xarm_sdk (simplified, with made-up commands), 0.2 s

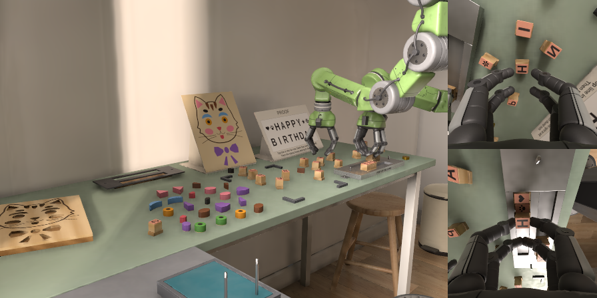R 329 -47 811, 1 7 -100, -99 13 0, 17, tips 18 -16 146, 18 17 146, -18 5 141, -18 -5 141. L 474 26 813, 2 -7 -100, 95 32 0, 28, tips 18 22 147, 18 -22 147, -18 -22 146, -18 22 147. Base. Camera -296 1433 1170, 65 -73 -22, -75 -66 0
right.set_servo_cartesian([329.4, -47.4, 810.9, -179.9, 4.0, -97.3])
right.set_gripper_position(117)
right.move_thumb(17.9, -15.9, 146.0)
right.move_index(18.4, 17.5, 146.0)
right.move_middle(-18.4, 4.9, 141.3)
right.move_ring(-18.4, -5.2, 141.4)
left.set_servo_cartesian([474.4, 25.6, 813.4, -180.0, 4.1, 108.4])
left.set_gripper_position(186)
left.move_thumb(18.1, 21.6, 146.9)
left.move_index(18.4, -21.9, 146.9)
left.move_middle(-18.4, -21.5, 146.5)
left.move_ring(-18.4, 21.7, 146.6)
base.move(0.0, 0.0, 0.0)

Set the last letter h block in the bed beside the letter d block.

right.set_servo_cartesian([329.5, -46.9, 808.9, -180.1, 3.5, -98.1])
right.set_gripper_position(18)
right.move_thumb(18.0, 9.1, 133.9)
right.move_index(18.4, -18.3, 126.8)
right.move_middle(-18.4, -16.3, 128.7)
right.move_ring(-18.4, 16.1, 128.7)
left.set_servo_cartesian([473.8, 25.5, 803.8, -180.0, 4.0, 108.5])
left.set_gripper_position(221)
left.move_thumb(18.1, 24.6, 146.9)
left.move_index(18.4, -24.9, 146.9)
left.move_middle(-18.4, -24.6, 146.5)
left.move_ring(-18.4, 24.7, 146.6)
